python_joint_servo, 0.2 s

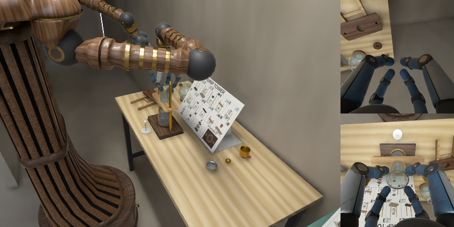R joints 30 84 -95 120 82 -90 45, 526 -17 1000, 0 -1 -100, 70 71 -1, 61, tips 0 -41 178, 40 0 178, 0 40 178, -40 0 178. L joints 79 91 -106 139 50 -79 20, 561 404 1008, 42 22 -88, -66 74 -13, 27, tips 0 24 178, 23 0 179, 0 -23 178, -23 0 178. Torso joints 369. Base. Camera 91 -1104 1642, 32 75 -58, 92 -39 0
right.servo_j([0.528, 1.462, -1.649, 2.102, 1.438, -1.569, 0.788])
right.gripper.move(0.061)
right.move_thumb(0.000, -0.041, 0.178)
right.move_index(0.040, 0.000, 0.178)
right.move_middle(0.000, 0.040, 0.178)
right.move_ring(-0.040, 0.000, 0.178)
left.servo_j([1.377, 1.596, -1.842, 2.421, 0.875, -1.384, 0.343])
left.gripper.move(0.027)
left.move_thumb(0.000, 0.024, 0.178)
left.move_index(0.023, 0.000, 0.179)
left.move_middle(0.000, -0.023, 0.178)
left.move_ring(-0.023, 0.000, 0.178)
torso.move(0.369)
base.move(0.000, 0.000, 0.000)

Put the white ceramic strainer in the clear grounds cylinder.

right.servo_j([0.544, 1.509, -1.590, 2.130, 1.499, -1.594, 0.794])
right.gripper.move(0.074)
right.move_thumb(0.000, -0.046, 0.178)
right.move_index(0.047, 0.000, 0.179)
right.move_middle(0.000, 0.047, 0.178)
right.move_ring(-0.048, 0.000, 0.179)
left.servo_j([1.267, 1.549, -1.876, 2.425, 0.850, -1.454, 0.440])
left.move_thumb(0.000, 0.024, 0.179)
left.move_index(0.024, 0.000, 0.179)
left.move_middle(0.000, -0.023, 0.179)
left.move_ring(-0.024, 0.000, 0.179)
torso.move(0.370)
